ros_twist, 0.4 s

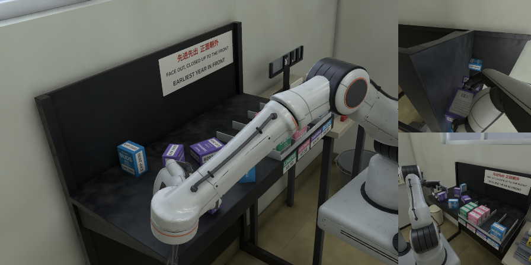R 354 461 46, 13 -85 -51, 99 14 1, 81, tips 22 15 177, 34 118 178, 9 118 178, -14 59 86, -31 57 78. Base. Camera -262 942 651, 68 -55 -48, -66 -75 -8

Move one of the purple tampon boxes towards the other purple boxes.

twist: {linear: {x: -0.001, y: -0.001, z: -0.016}, angular: {x: -0.01, y: 0.00, z: 0.00}}
gripper: {position: 0.066}
thumb: {thumb_x: 0.000, thumb_y: 0.000, thumb_z: 0.000}
index: {index_x: 0.000, index_y: 0.000, index_z: 0.000}
middle: {middle_x: 0.000, middle_y: 0.000, middle_z: 0.000}
ring: {ring_x: 0.000, ring_y: 0.000, ring_z: 0.000}
little: {little_x: 0.000, little_y: 0.000, little_z: 0.000}
cmd_vel: {linear: {x: 0.000, y: 0.000}, angular: {z: 0.000}}
